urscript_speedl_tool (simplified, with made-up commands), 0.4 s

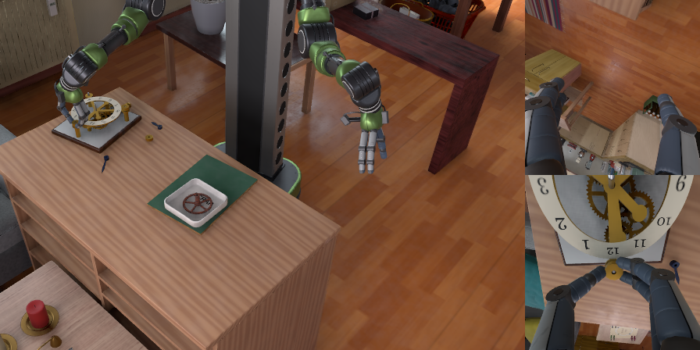R -562 1191 1561, 1 100 0, 91 -1 -42, 15, tips 0 -17 144, 12 14 146, -12 16 146. L 348 1016 1204, 15 88 -45, 49 33 81, 126, tips 0 75 145, 12 -74 147, -12 -74 147. Base. Camera 2073, 3 67 74, 100 -4 0

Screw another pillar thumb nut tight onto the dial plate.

right: speedl(in_tool([0.000, 0.000, 0.000, 0.00, 0.00, 0.00]), a=5)
right: rq_move(255)
right: set_thumb([0.000, 0.000, 0.000])
right: set_index([0.000, 0.000, 0.000])
right: set_middle([0.000, 0.000, 0.000])
left: speedl(in_tool([0.000, 0.000, 0.000, 0.00, 0.00, 0.00]), a=5)
left: rq_move(0)
left: set_thumb([0.000, 0.000, 0.000])
left: set_index([0.000, 0.000, 0.000])
left: set_middle([0.000, 0.000, 0.000])
set_base([0.000, 0.000, 0.000])
